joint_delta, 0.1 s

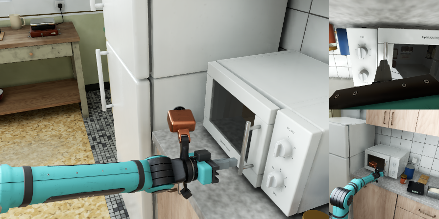R joints 9 6 104 40 -18 -53, 898 -185 61, 93 -36 -9, 33 91 -26, 0. Camera 324 -563 607, 56 66 -49, 76 -65 0

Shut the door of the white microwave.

R502519475498505501500
